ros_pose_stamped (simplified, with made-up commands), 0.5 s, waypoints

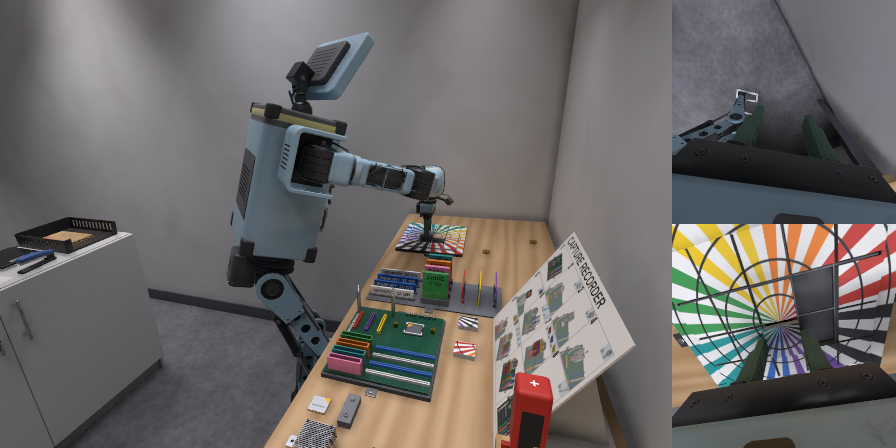R 551 -14 39, 0 0 -100, -65 -76 0, 46. L 258 456 78, 0 -1 -100, 100 6 0, 54. Base. Camera -256 -1253 602, 30 89 -34, 94 -34 -6
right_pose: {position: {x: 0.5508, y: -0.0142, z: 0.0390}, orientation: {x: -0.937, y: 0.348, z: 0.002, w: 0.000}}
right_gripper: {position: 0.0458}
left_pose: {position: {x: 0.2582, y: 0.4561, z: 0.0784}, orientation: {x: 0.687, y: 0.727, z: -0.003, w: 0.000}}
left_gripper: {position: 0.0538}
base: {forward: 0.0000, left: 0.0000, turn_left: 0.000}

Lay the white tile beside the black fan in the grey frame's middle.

right_pose: {position: {x: 0.5506, y: -0.0143, z: 0.0307}, orientation: {x: -0.937, y: 0.350, z: -0.001, w: 0.000}}
right_gripper: {position: 0.0608}
base: {forward: 0.0001, left: -0.0001, turn_left: 0.000}
